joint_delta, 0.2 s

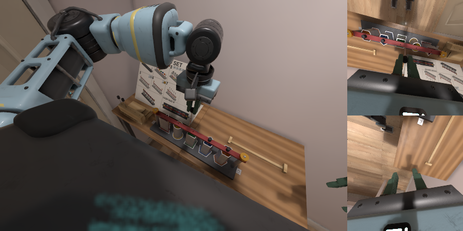R joints 116 72 -93 132 -83 93 -55, 339 -310 211, 0 0 -100, 91 41 0, 38. L joints 118 33 -91 113 103 -91 75, 398 107 248, 0 0 -100, 10 100 0, 13. Torso joints 485. Base. Head 28 51. Camera 123 35 552, 56 30 -77, 47 -88 0

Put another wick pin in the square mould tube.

R500499500500500500501500 L492472498493487512520494 B500500500 E499500
